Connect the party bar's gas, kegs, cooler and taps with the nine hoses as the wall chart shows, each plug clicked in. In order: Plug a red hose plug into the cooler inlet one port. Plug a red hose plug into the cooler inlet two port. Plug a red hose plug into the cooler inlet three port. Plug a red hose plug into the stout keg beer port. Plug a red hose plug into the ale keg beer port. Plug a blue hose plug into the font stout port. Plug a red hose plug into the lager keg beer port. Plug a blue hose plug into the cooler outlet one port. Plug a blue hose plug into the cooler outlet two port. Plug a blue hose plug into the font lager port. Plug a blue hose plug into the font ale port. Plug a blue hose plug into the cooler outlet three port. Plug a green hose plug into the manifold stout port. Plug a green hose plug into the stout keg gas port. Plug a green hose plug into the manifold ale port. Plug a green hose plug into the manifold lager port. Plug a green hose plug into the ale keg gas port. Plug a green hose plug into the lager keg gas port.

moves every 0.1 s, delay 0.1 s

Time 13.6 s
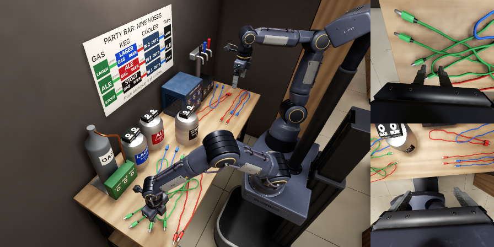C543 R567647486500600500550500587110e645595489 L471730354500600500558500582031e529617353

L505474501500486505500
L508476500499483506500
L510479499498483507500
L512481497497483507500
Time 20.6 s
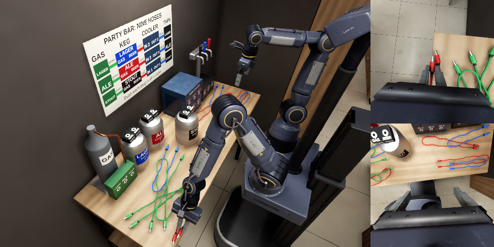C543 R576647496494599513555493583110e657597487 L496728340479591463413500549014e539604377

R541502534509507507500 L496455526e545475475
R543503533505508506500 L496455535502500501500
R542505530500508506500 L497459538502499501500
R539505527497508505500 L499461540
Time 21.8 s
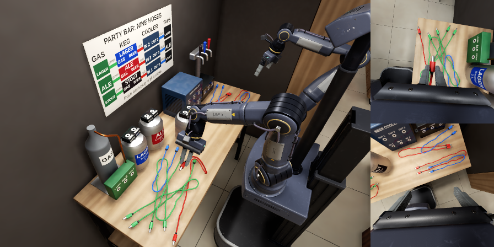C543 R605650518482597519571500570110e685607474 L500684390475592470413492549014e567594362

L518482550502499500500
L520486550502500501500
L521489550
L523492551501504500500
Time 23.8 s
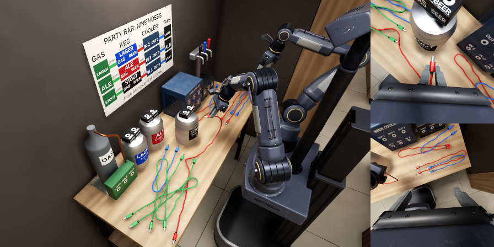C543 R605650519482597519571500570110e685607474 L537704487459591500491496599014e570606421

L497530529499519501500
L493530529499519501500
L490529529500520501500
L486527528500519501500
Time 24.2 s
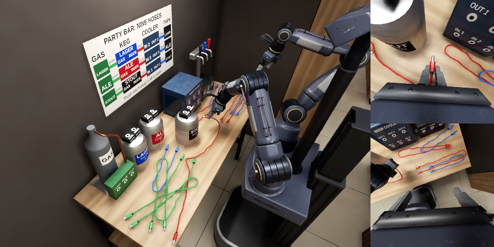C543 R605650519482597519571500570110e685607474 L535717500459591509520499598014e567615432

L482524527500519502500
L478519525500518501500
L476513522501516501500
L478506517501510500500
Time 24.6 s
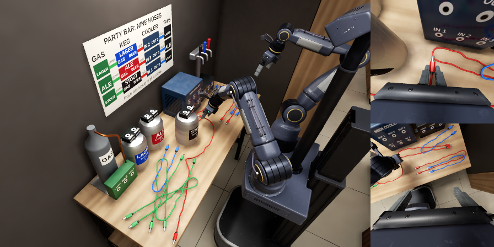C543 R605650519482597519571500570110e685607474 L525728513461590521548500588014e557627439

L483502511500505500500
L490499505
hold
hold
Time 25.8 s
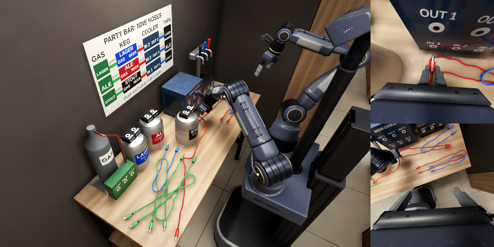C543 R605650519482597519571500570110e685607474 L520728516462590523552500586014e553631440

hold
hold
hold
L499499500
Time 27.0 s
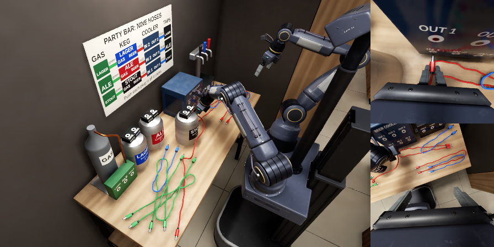C543 R606650518482597519571500570110e686607474 L516728518464591522552500586014e550633440

L495499502
L496499502
L496499502
L496499502
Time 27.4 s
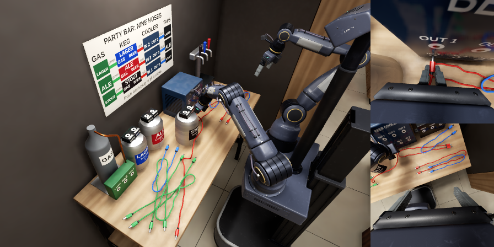C543 R606650518482597519571500570110e686607474 L515728519464591522552499586014e549635440

L495499502
L495499502
R500499499 L494500503
L494500503
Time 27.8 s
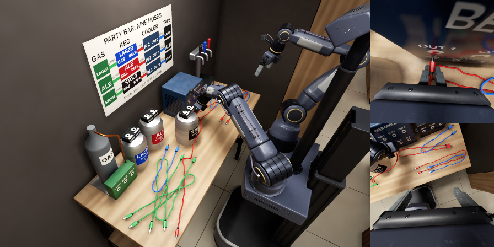C543 R606650518482597519571500570110e686607474 L513728520464591522552500586014e548637441

L494500503
L492500504
L491500505
L490500505
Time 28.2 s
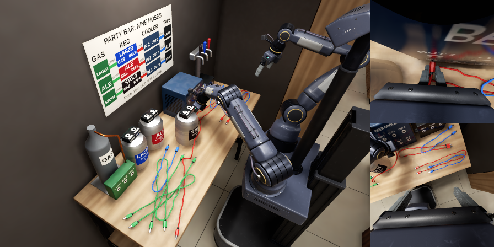C543 R606650518482597519571500570110e686607474 L512728521465591521551500586014e547638441

hold
hold
L497500501
L500500500
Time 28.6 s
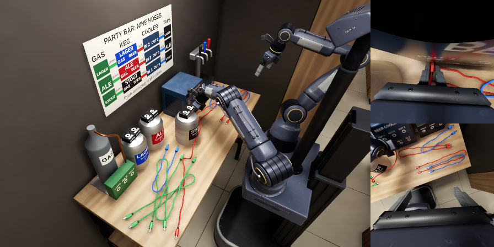C543 R606650518482597519571500570110e686607474 L511728521465591521552500586014e547639441

L501500499
L502500498
hold
hold
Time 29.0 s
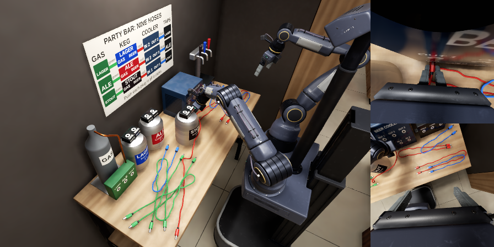C543 R605650518482597519571500570110e685607474 L511728521464591522552499586014e548638441

L502500498500500500517
hold
hold
hold
hold
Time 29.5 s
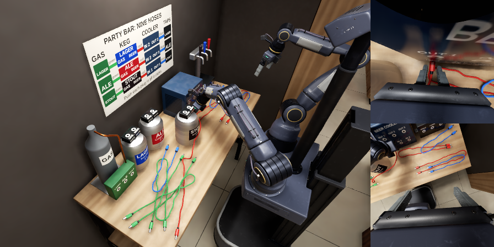C543 R606650518482597519571500570110e686607474 L512729521464591522552500586031e548637441

hold
L500499499
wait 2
R499498500500497500460 L504490496
R497496501500493500460 L508479494
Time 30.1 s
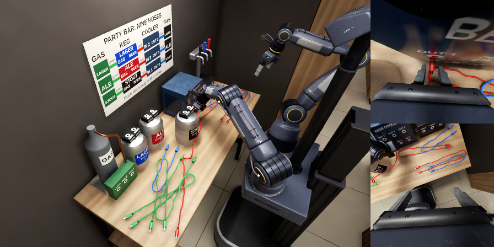C543 R605650518482597518571500570110e686607474 L512728521464591522552500586031e548637441

R491498505500488501460 L511471492
R485502510499485501500 L514467489
R479508513498483500500 L516463481499500498500e501470477
R475512514498482499500 L517461471499500496500e498466468
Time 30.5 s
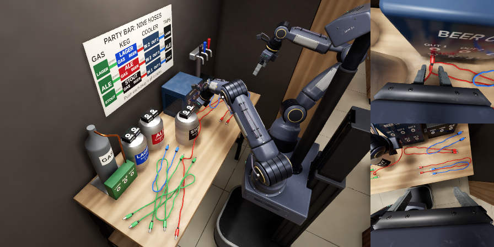C543 R601650522478597513557502582110e683606477 L517716517464591522552499586031e551628437

R474516513499482499500 L515463461499501495500
R474519513499482500460 L514466456499501494500
R474521511498482500460 L512468452499500494500
R475523509499482499460 L511471451499500494500
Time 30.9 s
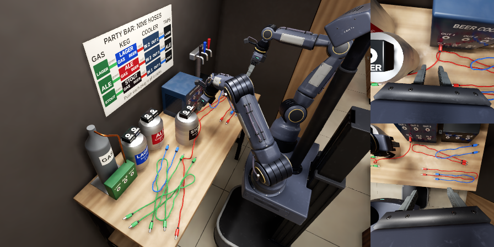C543 R588659529477597502529504596070e667599484 L524699498472593522552496585031e550610416

R476525507499481500461 L508473449499501494500
R477526505499481501500 L507473448499501494500
R479527503500482501500 L505475447499500495500
R480529501501482501500 L504476447498500496500
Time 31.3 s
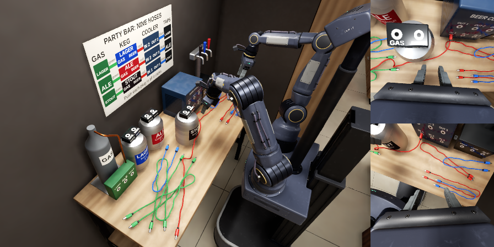C543 R579669532478597495505506600054e655596487 L527689480479595522553493585031e550602399

R482529498500482502500 L502477447498500497500
R483530497500482503500 L501477447499500497500
R484531496500482503500 L500477445499501498500
R485531495500481503500 L499478445498501498500
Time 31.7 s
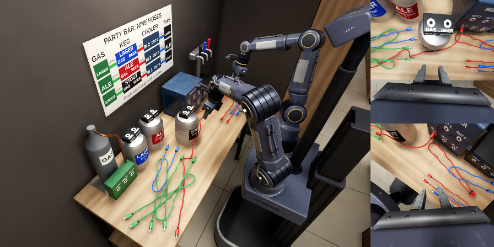C543 R571682531477597489478506597031e641595490 L528679457483596521553491584031e555596377

R488530493500482504500 L498479447
R489532492500482505500 L498479445498500499500
R491531492500482506500 L498480445498501500500
R493533491499482506500 L496480445498501501500
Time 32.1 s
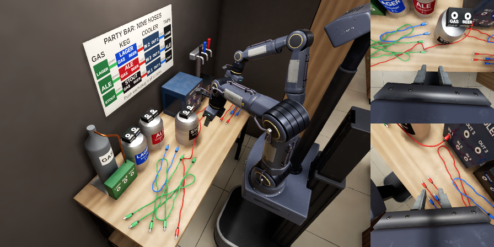C543 R565698528475595481449504586031e628598496 L527670432484597519554493584031e570595352

R495533491498482505500 L495481445498501501500
R496533491498483505500e478512517 L495481446498501501500
R497534491498483505500e479514518 L495481446498501502500
R499536491498482505500e480518521 L495481445
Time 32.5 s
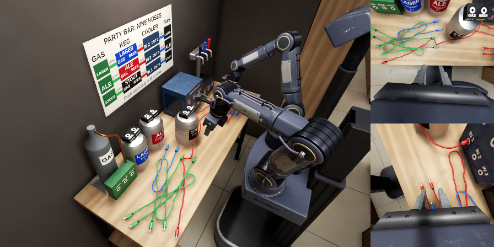C543 R563711525475593473430502572031e621602502 L525662412482597518555495583031e581598341

R501535493498483504500 L495481445498500502500
R502533495498486503500 L495481445498501502500
R502527497499491502500 L496482448498501502500
R501520499 L497483453
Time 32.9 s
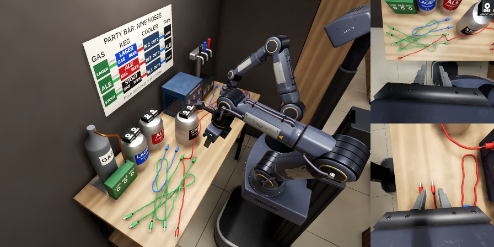C543 R563727522478590464415500553031e611612513 L523654386480597516557498582031e597604331

R501510500 L499486464498500501500
R501503500 L501489476
L501494488
hold
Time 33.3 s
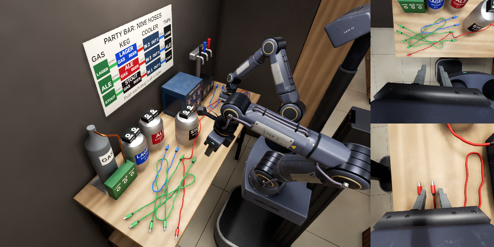C543 R563730522478590464415500553031e610613514 L523650376479597515557500582031e601606329

hold
hold
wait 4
R501500501
hold
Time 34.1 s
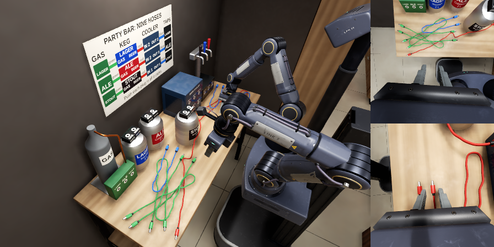C543 R563730522478590464415500553031e610613514 L522650376479597514557500582031e602606329

hold
R501499499
R500500499
R499508499500499500500
R499515499500498500500
R500514500
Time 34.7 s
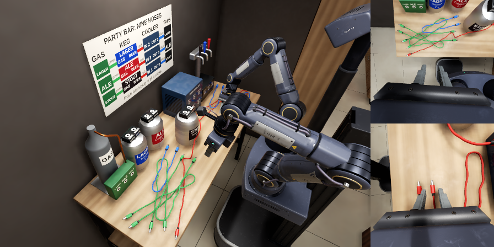C543 R562733522478591464415500552031e609616516 L522650376479597515557500582031e602606329

R500509500
R500506499
R501506499
R501505500
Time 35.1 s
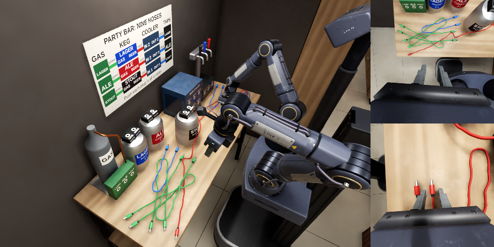C543 R562737522478590463414500551031e607617517 L522649376479597515557500582031e602606329

R501505500
R501505500
R501505499
R500503499
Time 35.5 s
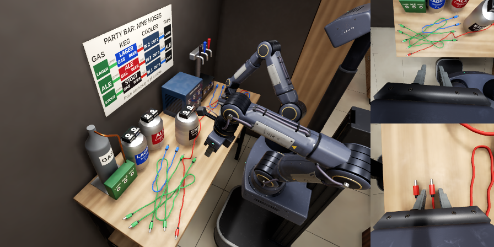C543 R562739522478590463414500551031e607619519 L522650376479597514557500582031e602606329

hold
hold
R501499500500500500469
hold
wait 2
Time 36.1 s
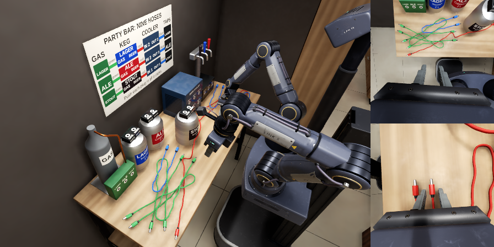C543 R562740522478590463414500551031e606620519 L522650376479597514557500582031e602606329

hold
hold
hold
hold
R501490499
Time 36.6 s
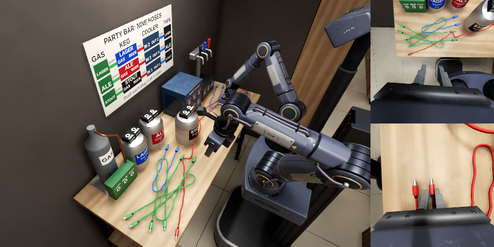C543 R562740522478590463414500551014e606620519 L522650376479597514557500582031e602606329

R500479499
R500470500501503500500
R499467500500507499500e511479481
R496467500500512499500e511479479
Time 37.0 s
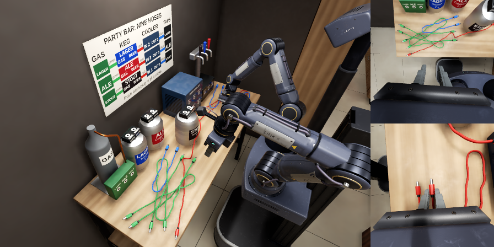C543 R562729522477591465417500555014e611612513 L523650376479597514557500582031e602606329

R493466500501516499500e513479479
R490469501502518499500e512481480
R488474501502518499500e508485481
R486479502501519499500
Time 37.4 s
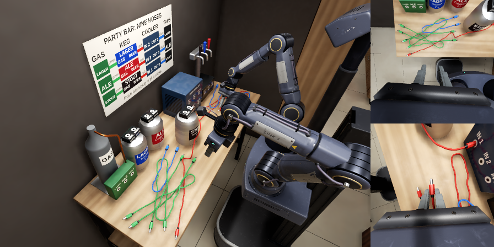C543 R558718523471592473431500572014e615606506 L522649376479597514557500582031e602606329

R484481503501519499500
R483485503501518499500
R483488502501518499500
R483492503501519499500
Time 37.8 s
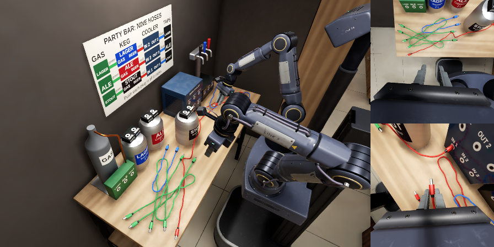C543 R550710524466593484457500590014e615601499 L522650376479597514557500582031e602606329

R482495503501519500500
R482499502500519500500
R483502502500519500500
R484506502500519501500
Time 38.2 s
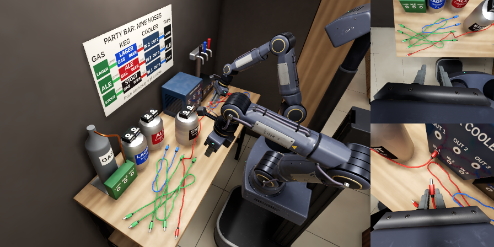C543 R542709525464593494484500599014e610601494 L522650376479597514557500582031e602606329

R484508503500519501500
R486512502500519501500
R487514502501519502500
R489518502501519502500e476508489
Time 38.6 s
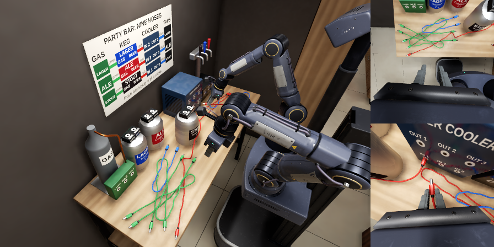C543 R536715527462592505513499599014e601603491 L522650376479597514557500582031e602606329

R490520501500518502500e475510490
R492522501500518503500e475512492
R494522501501518503500e477512492
R496520501501517502500e479512491
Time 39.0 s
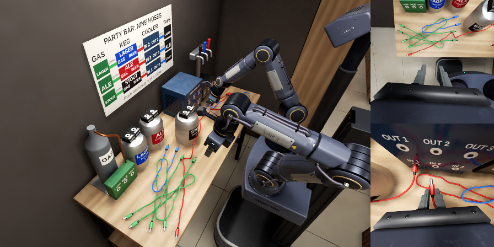C543 R532723527462591515536500593014e593607488 L522649376479597514557500582031e602606329

R497515502500514501500e482511491
R494507505500509500500e485509493
R491502506e488507495 L502499500
R494500504
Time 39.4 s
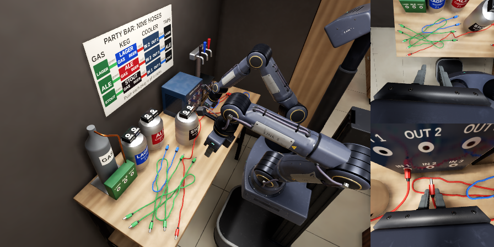C543 R529728529464591522551500586014e585612484 L522649376479597515557500582031e602606329

hold
R501499500500500501500
hold
hold
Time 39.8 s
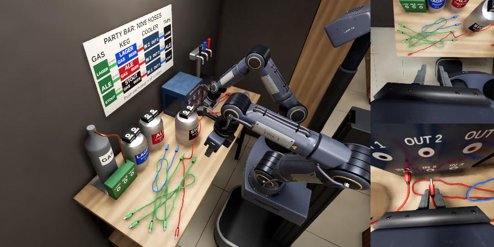C543 R528728529464591522552500586014e584613484 L523649375479597515557500582031e602606329

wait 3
R499499500
R497499501
R496500503
R496500503
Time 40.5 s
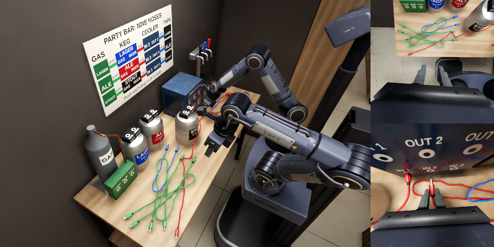C543 R527728530464591522551500586014e583613484 L522650375479597515557500582031e602606329

R496500502
R496499502
R496499503
R496499503
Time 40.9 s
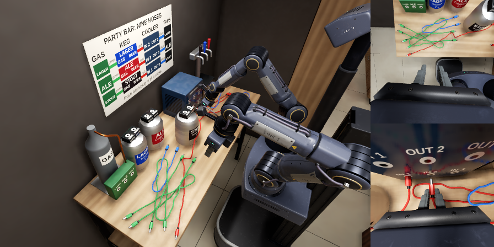C543 R525729531464591522552500586014e581614484 L522649375479597515557500582031e602606329

R496499503
R496499503
R496500503
R496500503
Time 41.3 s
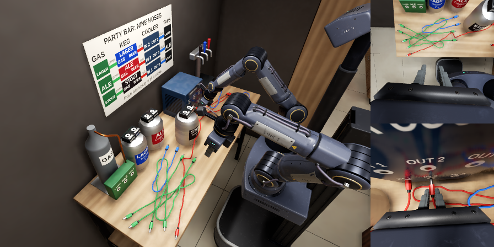C543 R523728532464591522551500586014e580616484 L522649375479597515557500582031e602606329

R496499503
R495499503
R494499503
R494500504
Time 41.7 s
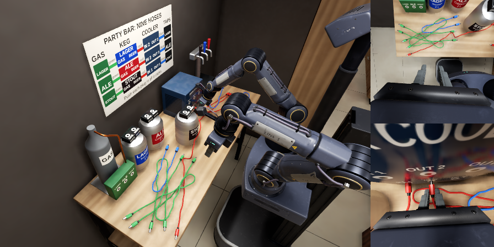C543 R521729533464591521552500586014e579617484 L523649375479597515557500582031e602606329

R493500504
R492500505
R490500506 L500500500500501500500
R489499507
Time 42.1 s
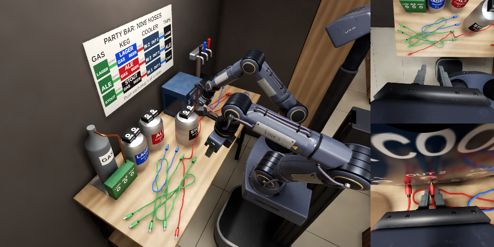C543 R521729534465591521552500586014e578618483 L523649375479597515557500582031e602606329

R489499507
hold
hold
hold
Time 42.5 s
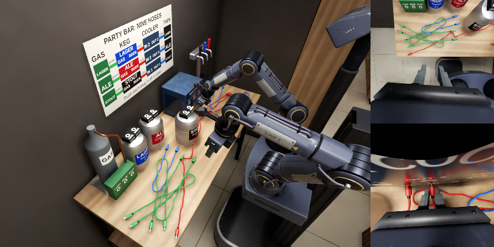C543 R520729534466592520552500586014e577619483 L523649375479597515557500582031e602606328

R490499506502500502500
R490499506501500502500
R490498506501500501500
R491498506501500501500
hold
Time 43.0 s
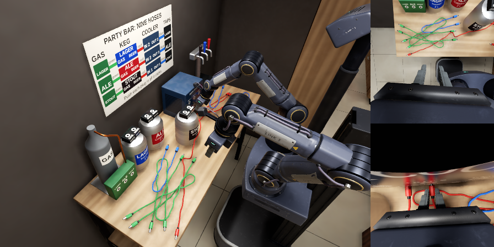C543 R519729534468593519552500586014e576620482 L523649375479597515557500582031e602606329

R493499504
hold
hold
R500499500501500501500
R500499500501500502500
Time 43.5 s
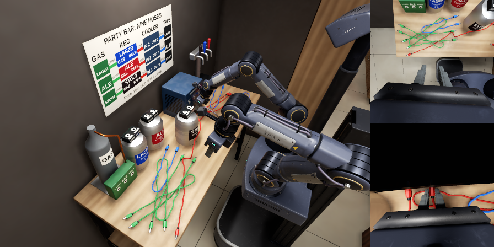C543 R519729535468593519552500586014e575620482 L523649375479597515557500582031e602606329

R501499499
R502498499 L502499500
hold
hold
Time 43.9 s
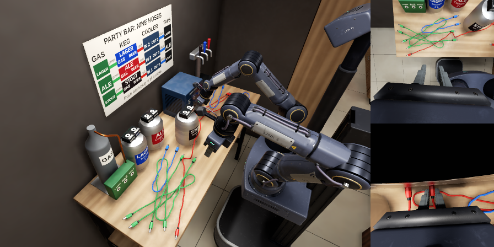C543 R519729535467592520552500586014e576619482 L522650375479597515557500582031e602606329

R502499499500500501517
hold
hold
hold
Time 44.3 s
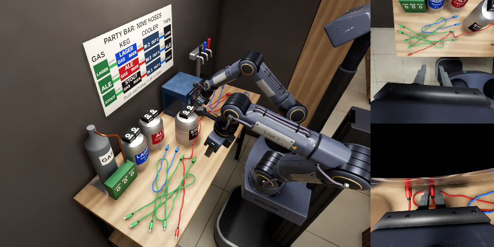C543 R519729534467592520552500586022e576619483 L523649375479597515557500582031e602606328

hold
R501499500
hold
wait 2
R504491498
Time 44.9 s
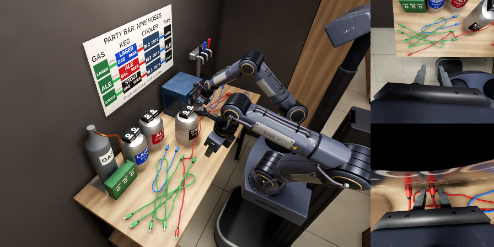C543 R519729534467592520552500586031e577618483 L523650375479597515557500582031e602606328

R508481496
R511473494500501500500
R512470495500503500500
R514466500500508500500
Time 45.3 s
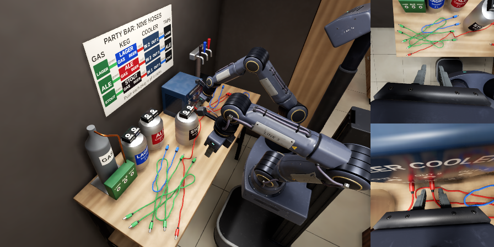C543 R523720532467592520552500585031e581614480 L523650375479597515557500582031e602606328

R517462507500514499500
R520463515499517499500
R522465521499519499500
R524471526499519498500e499500488
